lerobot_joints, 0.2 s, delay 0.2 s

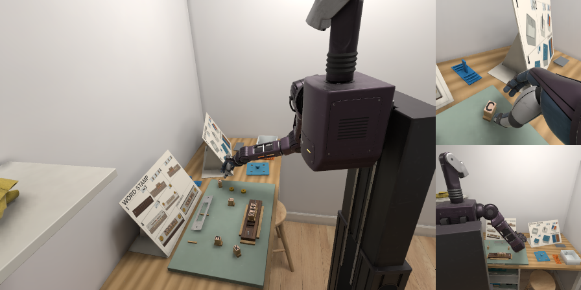R joints -13 32 13 77 3 -35 89, 382 -502 96, 49 11 -87, 22 -98 0, 40, tips 12 13 105, 20 66 105, 5 66 105, -8 34 55, -17 33 51. Torso joints 888. Base. Camera 324 617 835, 6 -89 -45, -99 -1 -11
{"j1.pos": -12.9, "j2.pos": 32.4, "j3.pos": 13.1, "j4.pos": 76.8, "j5.pos": 3.2, "j6.pos": -34.6, "j7.pos": 89.4, "grip.pos": 49, "thumb_x.pos": 12.3, "thumb_y.pos": 13.2, "thumb_z.pos": 104.7, "index_x.pos": 19.8, "index_y.pos": 65.6, "index_z.pos": 105.5, "middle_x.pos": 5.5, "middle_y.pos": 65.7, "middle_z.pos": 104.9, "ring_x.pos": -7.9, "ring_y.pos": 33.8, "ring_z.pos": 55.5, "little_x.pos": -17.4, "little_y.pos": 32.7, "little_z.pos": 50.5, "t1.pos": 888.0, "forward.pos": 0.0, "left.pos": 0.0, "turn_left.pos": 0.0}

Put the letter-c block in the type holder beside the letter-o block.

{"j1.pos": -11.9, "j2.pos": 31.8, "j3.pos": 13.0, "j4.pos": 74.8, "j5.pos": 2.4, "j6.pos": -33.5, "j7.pos": 89.4, "grip.pos": 49, "thumb_x.pos": 12.1, "thumb_y.pos": 13.3, "thumb_z.pos": 104.7, "index_x.pos": 19.8, "index_y.pos": 65.6, "index_z.pos": 105.4, "middle_x.pos": 5.4, "middle_y.pos": 65.7, "middle_z.pos": 104.9, "ring_x.pos": -7.9, "ring_y.pos": 33.8, "ring_z.pos": 54.9, "little_x.pos": -17.2, "little_y.pos": 32.6, "little_z.pos": 50.6, "t1.pos": 888.0, "forward.pos": -0.1, "left.pos": 0.0, "turn_left.pos": 0.0}
